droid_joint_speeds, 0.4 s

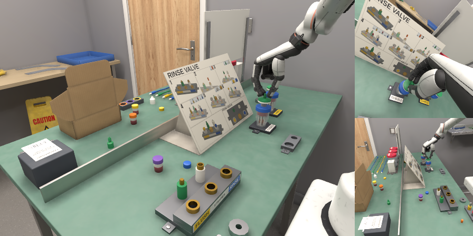R joints 60 11 109 30 51 -94, 437 -409 155, -1 1 -100, 99 -13 -1, 13, tips 21 49 177, 34 84 178, 9 84 178, -14 57 94, -31 55 85. Torso joints 515. Base. Camera 129 447 452, 60 -68 -42, -76 -65 -3

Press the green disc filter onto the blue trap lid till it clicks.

[-0.01, 0.08, 0.05, 0.13, -0.11, -0.09, 0.90, 0.000, 0.000, 0.000, 0.000, 0.000, 0.000, 0.000, 0.000, 0.000, 0.000, 0.000, 0.000, 0.000, 0.000, 0.000, -0.001, 0.000, 0.000, 0.000]
